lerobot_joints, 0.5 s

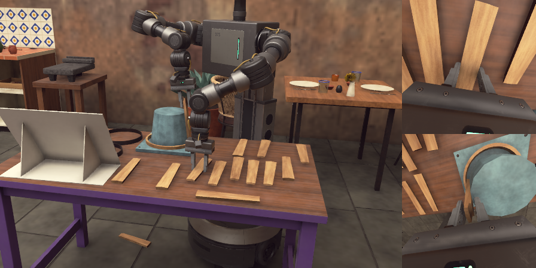R joints 102 3 -106 113 -65 7 -16, 396 1 945, -7 10 -99, 59 -80 -12, 26. L joints 79 28 -111 82 -63 -6 -7, 540 256 754, 0 0 -100, 49 -87 0, 39. Torso joints 740. Base. Camera 1495 1272 1380, -65 -69 -33, -73 68 2
{"right_j1.pos": 102.3, "right_j2.pos": 3.0, "right_j3.pos": -105.6, "right_j4.pos": 113.1, "right_j5.pos": -64.9, "right_j6.pos": 7.4, "right_j7.pos": -16.1, "right_grip.pos": 24, "left_j1.pos": 79.1, "left_j2.pos": 28.5, "left_j3.pos": -111.2, "left_j4.pos": 81.9, "left_j5.pos": -62.5, "left_j6.pos": -6.1, "left_j7.pos": -6.9, "left_grip.pos": 36, "t1.pos": 740.4, "forward.pos": 0.0, "left.pos": 0.0, "turn_left.pos": 0.0}

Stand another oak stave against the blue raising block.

{"right_j1.pos": 103.5, "right_j2.pos": 3.4, "right_j3.pos": -104.6, "right_j4.pos": 113.6, "right_j5.pos": -65.4, "right_j6.pos": 8.7, "right_j7.pos": -15.6, "right_grip.pos": 24, "left_j1.pos": 85.7, "left_j2.pos": 31.8, "left_j3.pos": -110.3, "left_j4.pos": 91.0, "left_j5.pos": -63.5, "left_j6.pos": -2.2, "left_j7.pos": -10.7, "left_grip.pos": 0, "t1.pos": 739.1, "forward.pos": 0.0, "left.pos": 0.0, "turn_left.pos": 0.0}
